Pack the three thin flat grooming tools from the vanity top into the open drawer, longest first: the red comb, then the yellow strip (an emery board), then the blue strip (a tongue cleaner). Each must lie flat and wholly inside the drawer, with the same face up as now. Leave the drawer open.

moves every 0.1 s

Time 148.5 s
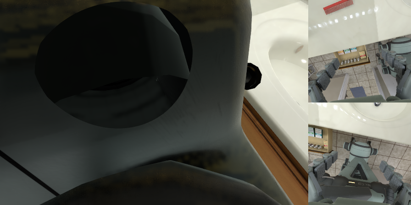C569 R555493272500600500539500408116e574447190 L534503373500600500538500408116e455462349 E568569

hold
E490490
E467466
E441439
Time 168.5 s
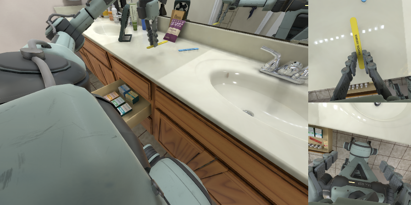C549 R540499283500600500567500426116e585453212 L497548399516598516568501427017e420527348 E548549

L461500460498507501500
L461499460499506500500
L461499460499506500500
L461500460498506500500
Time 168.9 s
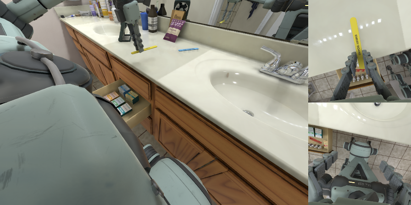C549 R540499283500600500567500426116e585453212 L477548379517598514560501420017e398514328 E548549

L462501461499506500500
L461504461499507500500
L462509461499507500500e475492443
L465519464499506500500e479501445
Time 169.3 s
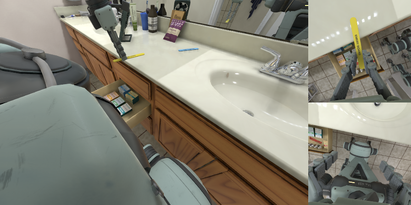C549 R540499283500600500567500426116e585453212 L461550362518598512552501414017e384506302 E548549

L469529468499506501500
L476539475499506501500
L483546482499506500500
L491550490499505500500
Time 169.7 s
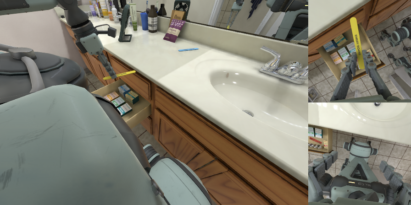C549 R540499283500600500567500426116e585453212 L450564351519598509544500410017e379508283 E548549

L496553496500505501500e499506500
L501554500500505501500e500507511
L504553504501505500500e503505519
L506552506501505500500e505505526
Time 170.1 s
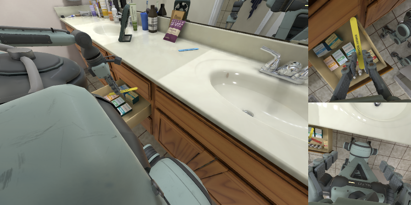C549 R540499283500600500567500426116e585453212 L450591350520598507536500407017e379510288 E548549

L508551507500504500500e507508532
L508548508500504500500e509508534
L507544507501503500500e509508530
L506533505e508506523
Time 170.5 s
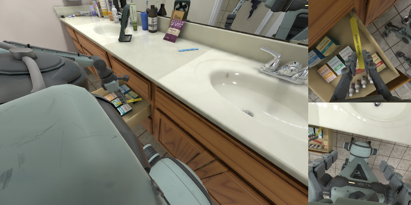C549 R540499283500600500567500426116e585453212 L453614353520598506530499405017e383514302 E548549

L504521504e506506515
L501510502
L500502501
hold
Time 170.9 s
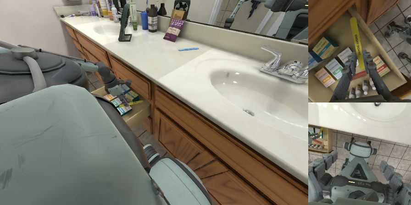C549 R540498283500600500567500426116e585453212 L454619354520598506530500405017e384515306 E548549

hold
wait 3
L501500499
hold
hold
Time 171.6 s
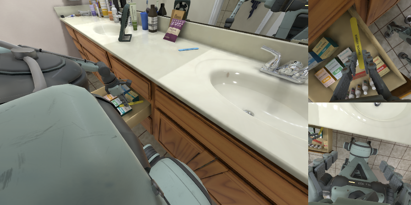C549 R540498283500600500567500426116e585453212 L454619354520598506530500405017e384515306 E548549

hold
L503507503
L507516507
L510525510
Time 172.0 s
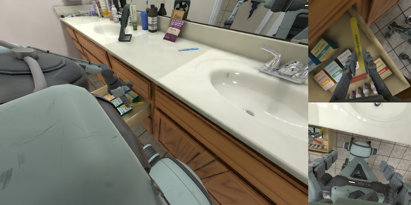C549 R540498283500600500567500426116e585453212 L456622356520598506530500405017e386516310 E548549

L512532512
L513539512
L512543511
L508542508
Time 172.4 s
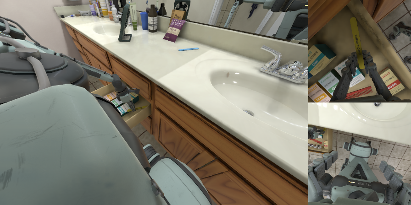C549 R540498283500600500567500426116e585453212 L461639361520598506530500405017e395521326 E548549

L504537504
L501528502
L500520501500500500510
L500514500500500500508
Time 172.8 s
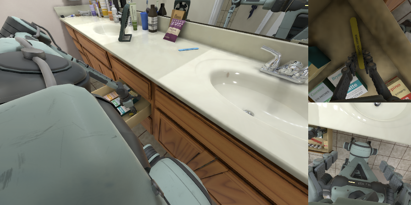C549 R540498283500600500567500426116e585453212 L463653362520598506530500405017e404525335 E548549

L500509499
L500504500
L500501500
hold
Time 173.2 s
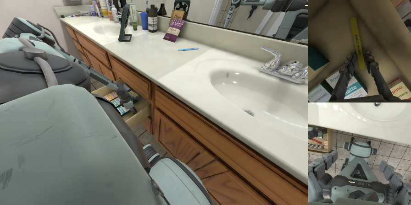C549 R540498283500600500567500426116e584453212 L463655362520598506530500405025e405526337 E548549

hold
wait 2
L500492500
L499481500
L499468500
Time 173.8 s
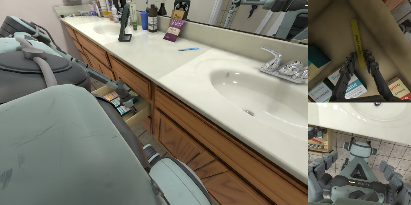C549 R540498283500600500567500426116e584453212 L462652362520598506530500405025e403525334 E548549

L499458499
L497452496
L495449495
L494448494e478489465
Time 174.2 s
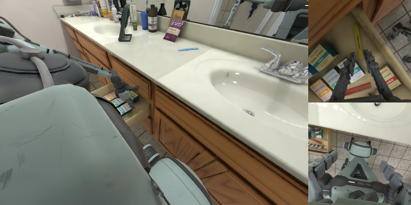C549 R540498283500600500567500426116e584453212 L461633361520598507530500405025e392518321 E548549

L494448494500500500517e480490465
L495448494e484491468
L495448494499501500500e487492471
L495448495e490495474
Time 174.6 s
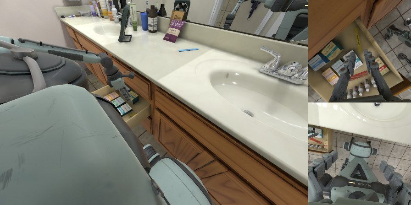C549 R540499283500600500567500426116e585454212 L458608358520598507530500405028e384515306 E548549

L495448495e492497476
L496448496e493498479
L498447497500501500500e496500486
L501447500e499501495
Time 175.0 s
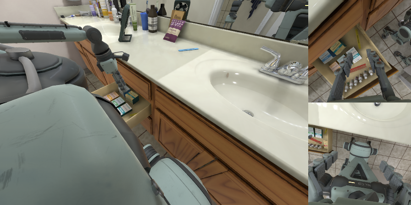C549 R540499283500600500567500426116e585453212 L457587356520598507530500404042e381513296 E548549

L504448502499501500500e502501505
L510450506e505501516
L516452511e509502527
L523457517
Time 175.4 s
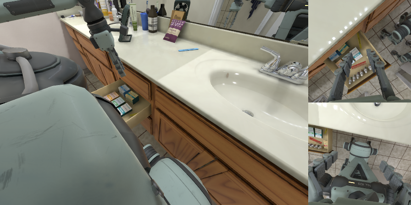C549 R540499283500600500567500426116e585453212 L460561359520598506528500404042e383514302 E548549

L530463522500501500500
L537473527
L541483530500501500500
L542491532
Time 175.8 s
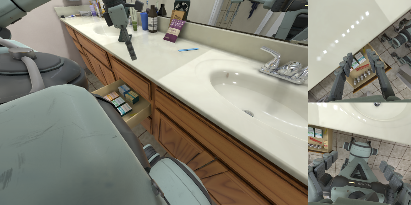C549 R540499283500600500567500426116e585453212 L475549370519598506527500404042e395516325 E548549

L543497532500501499500
L544500532
L543500533
L543500533501501500500
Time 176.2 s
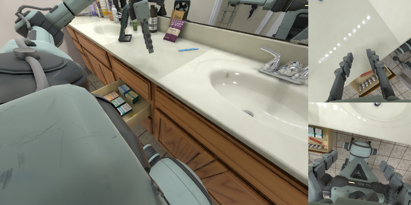C549 R540499283500600500567500426116e585453212 L492548383520598505526499403042e415524344 E548549

L544500532e550511529
L544500532e549507523
L543500533e549503519
L543501533
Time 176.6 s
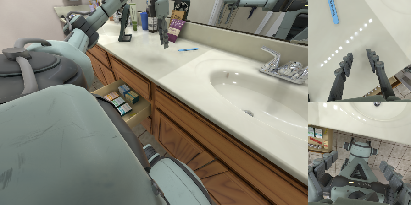C549 R540499283500600500567500426116e585453212 L513548399520598504525499403042e438527355 E548549

L543500533501501499500
L543500532
L543501532502500500500
L540503530
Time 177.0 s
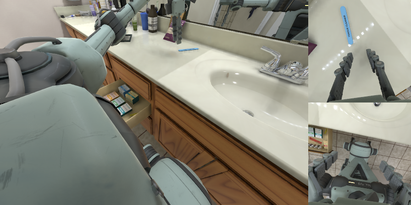C549 R540499283500600500567500426116e585453212 L532548413520598503524498403042e463524360 E548549

L535505527
L525507520
L516509513
L507506507
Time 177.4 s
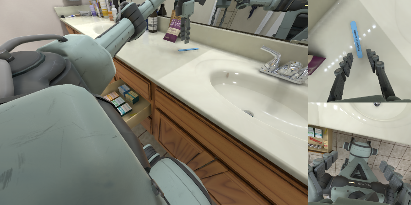C549 R540499283500600500567500426116e585453212 L543551422520598504524499403042e480520358 E548549

hold
hold
hold
hold
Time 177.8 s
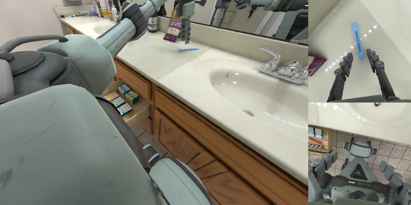C549 R540499283500600500567500426116e585453212 L544551423520598505524500403042e480520358 E548549

L500500500500501500500
L500504500
L500510500
L500516501
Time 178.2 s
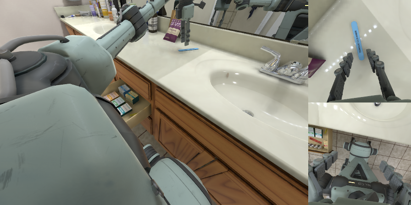C549 R540499283500600500567500426116e585453212 L543554423520598505523500403042e479522358 E548549

L500518501
L500517500
L500513500
L500510500500500500472
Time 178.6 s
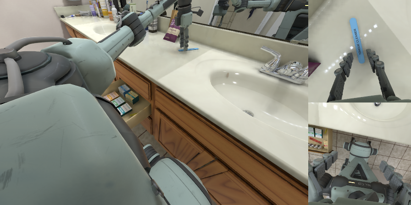C549 R540499283500600500567500426116e585453212 L544561423520598505523500403043e478526359 E548549

L500508500
L500505500
hold
hold
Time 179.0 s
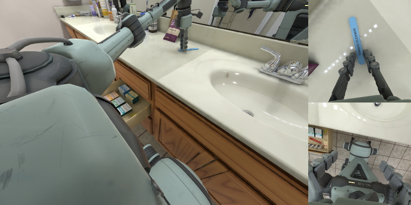C549 R540499283500600500567500426116e585453212 L544563423520598505523500403021e477527359 E548549

hold
L500501500
hold
L500501500500500500494
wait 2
L499492499
L496481497e494489501
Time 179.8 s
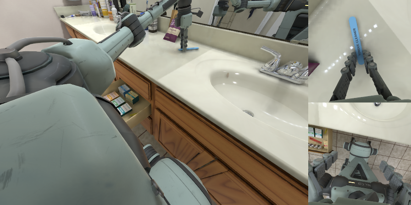C549 R540499283500600500567500426116e585453212 L543560422520598505523500403019e477526359 E548549

L487471491
L478467483
L468475475499499500500
L461486469499499500500
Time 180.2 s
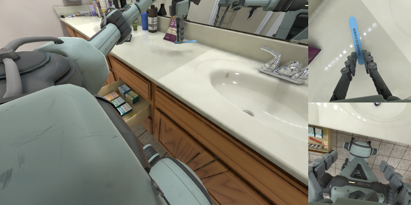C549 R540499283500600500567500426116e585453212 L534549415520598506524501403019e464524360 E548549

L457495467
L456499466
L456500466498500500500
L456500466
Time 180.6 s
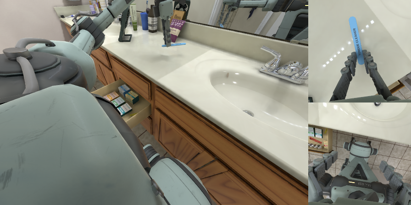C549 R540499283500600500567500426116e585453212 L513548399520598506525501403019e439528356 E548549

L456500466
L456500466499499500500
L456499466
L456499466
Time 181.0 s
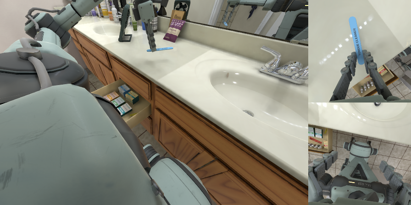C549 R540499283500600500567500426116e585453212 L493548383521598507526501403019e415524344 E548549

L456500466
L456500466e455482456
L456499466499499501500
L456500466
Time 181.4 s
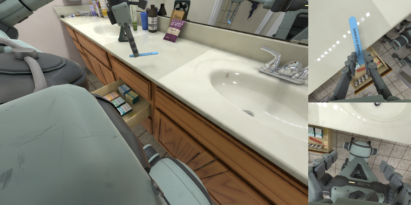C549 R540499283500600500567500426116e585453212 L474548368520598507527501404019e395516325 E548549

L456504466
L457509467499500500500e470495441
L460518469499499500500e476501442
L464528472
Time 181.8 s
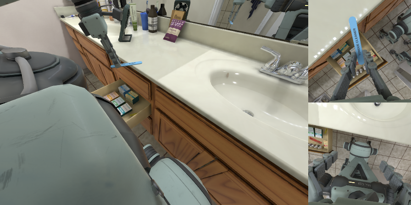C549 R540499283500600500567500426116e585453212 L456554354520598506528501404019e382513298 E548549

L470537478
L476544483
L484549488e496506474
L490552493500499500500e497506483
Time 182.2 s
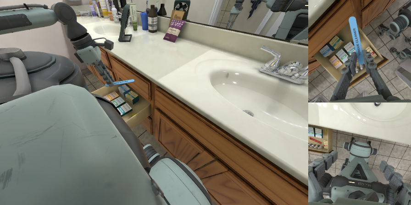C549 R540499283500600500567500426116e585453212 L447575347520598506528500404019e378515280 E548549

L494553497e499504494
L498553499500499501500e500503505
L501553502e501505514
L503553503e502505520
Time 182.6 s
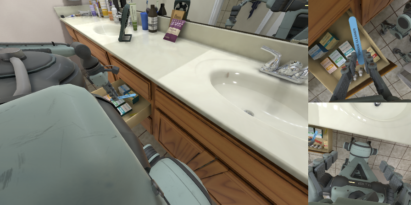C549 R540499283500600500567500426116e585453212 L446599347520598506529500404019e378517282 E548549

L503549504e503507522
L503544503e503507521
L503534503e503506518
L502522502
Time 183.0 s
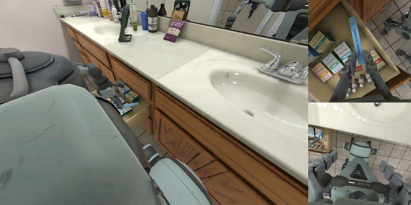C549 R540499283500600500567500426116e585453212 L447618348520598506529500404019e379520291 E548549

L501510501
L500502500
hold
hold
L500508500
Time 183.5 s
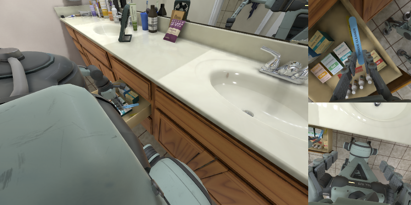C549 R540499283500600500567500426116e585453212 L447619348520598506529500404019e380521293 E548549

L500517500
L500526501e502507511
L500534500e504509517
L500541500500499500500
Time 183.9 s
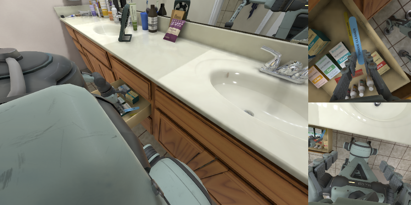C549 R540499283500600500567500426116e585453212 L447628348520598506529500404019e381523299 E548549

L500544501e514501537
L500541501e519496543
L499535499e522496541
L499526499e519497532
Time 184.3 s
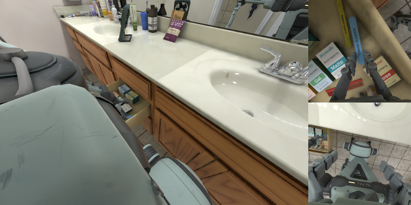C549 R540499283500600500567500426116e585453212 L447647348520598506530500405019e389523317 E548549

L500518500500500500510e515499523
L500512500500500500508e511500516
L500509500e508501511
L500505500e504501505
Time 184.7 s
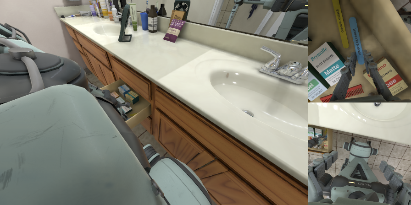C549 R540499283500600500567500426116e585453212 L447656348520598506530500405024e395523325 E548549

Le501500501
hold
hold
hold
hold
